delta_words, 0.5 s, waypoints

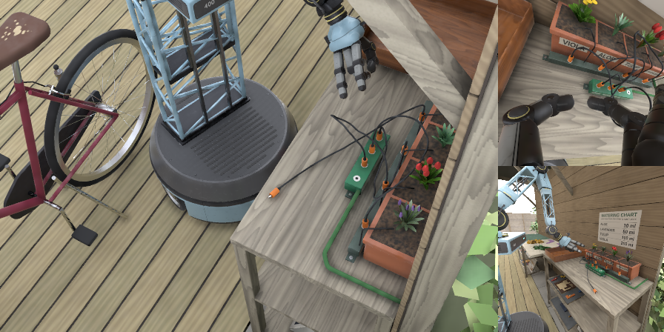R 233 1351 1187, 49 70 -52, -44 -32 -84, 20, tips 0 -23 158, 30 125 157, 0 20 160, -30 125 157. Camera 1506, -7 83 55, 100 8 0

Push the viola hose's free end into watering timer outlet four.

R left 69 up 4 near 55 tipaway 14 ccw 13 tipleft 29i500500500m500500500r500500500
